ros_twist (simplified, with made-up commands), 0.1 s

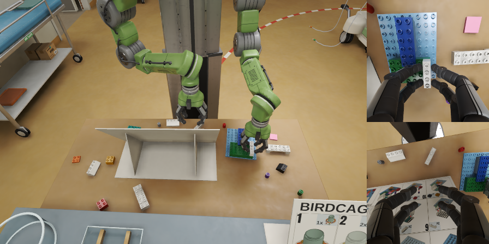R 230 -65 160, 0 0 -100, 35 94 0, 43, tips 19 -30 146, 18 29 146, -18 29 146, -18 -30 146. L 338 165 49, -1 0 -100, 38 93 -1, 16, tips 18 13 147, 18 -18 147, -18 -17 147, -18 15 146. Base. Camera 842 -151 802, -68 5 -73, 15 99 -7

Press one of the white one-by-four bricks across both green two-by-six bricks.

right_twist: {linear: {x: 0.000, y: 0.000, z: 0.000}, angular: {x: 0.00, y: 0.00, z: 0.00}}
right_gripper: {position: 0.043}
right_thumb: {thumb_x: 0.000, thumb_y: 0.000, thumb_z: 0.000}
right_index: {index_x: 0.000, index_y: 0.000, index_z: 0.000}
right_middle: {middle_x: 0.000, middle_y: 0.000, middle_z: 0.000}
right_ring: {ring_x: 0.000, ring_y: 0.000, ring_z: 0.000}
left_twist: {linear: {x: 0.042, y: 0.011, z: 0.115}, angular: {x: 0.00, y: 0.00, z: 0.00}}
left_gripper: {position: 0.031}
left_thumb: {thumb_x: 0.000, thumb_y: 0.000, thumb_z: 0.000}
left_index: {index_x: 0.000, index_y: 0.000, index_z: 0.000}
left_middle: {middle_x: 0.000, middle_y: 0.000, middle_z: 0.000}
left_ring: {ring_x: 0.000, ring_y: 0.000, ring_z: 0.000}
cmd_vel: {linear: {x: 0.000, y: 0.000}, angular: {z: 0.00}}
